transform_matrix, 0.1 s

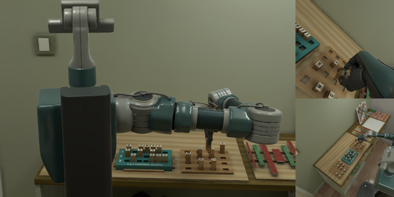R 399 -478 113, 1 0 -100, 99 -11 1, 5, tips 15 32 124, 16 60 125, 7 44 69, -10 40 61, -21 40 54. Base. Camera -1240 44 830, 94 -17 -31, -17 -98 0
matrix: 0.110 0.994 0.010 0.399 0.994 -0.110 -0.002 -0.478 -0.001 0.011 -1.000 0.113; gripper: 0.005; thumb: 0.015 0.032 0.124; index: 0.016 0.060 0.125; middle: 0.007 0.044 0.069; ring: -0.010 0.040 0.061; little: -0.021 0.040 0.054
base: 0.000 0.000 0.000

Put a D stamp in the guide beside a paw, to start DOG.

matrix: 0.136 0.991 0.001 0.406 0.991 -0.136 -0.002 -0.432 -0.002 0.002 -1.000 0.121; gripper: 0.000; thumb: 0.016 0.046 0.120; index: 0.018 0.048 0.121; middle: 0.007 0.044 0.066; ring: -0.010 0.040 0.058; little: -0.021 0.040 0.053
